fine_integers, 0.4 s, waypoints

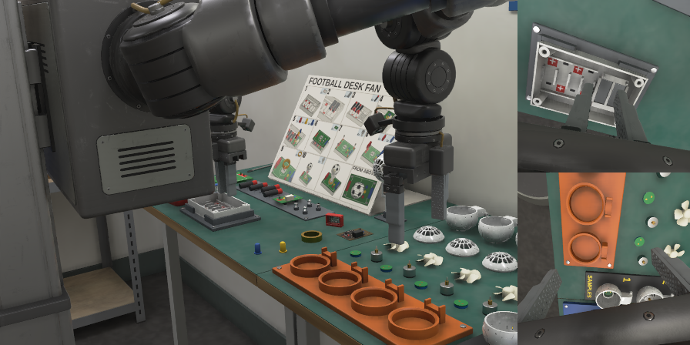R 409 -241 151, 0 0 -100, 93 37 0, 110. L 370 369 65, 0 0 -100, 16 -99 0, 27. Base. Camera -164 -937 469, 41 87 -25, 90 -44 -6
40927,-24059,15074,17679,25961,-42,11000,37012,36903,6492,31298,2597,38,2661,0,0,0

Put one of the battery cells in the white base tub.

40959,-24058,15051,17682,25964,-46,11000,42941,39157,7567,29215,11497,12,6115,-1,0,0
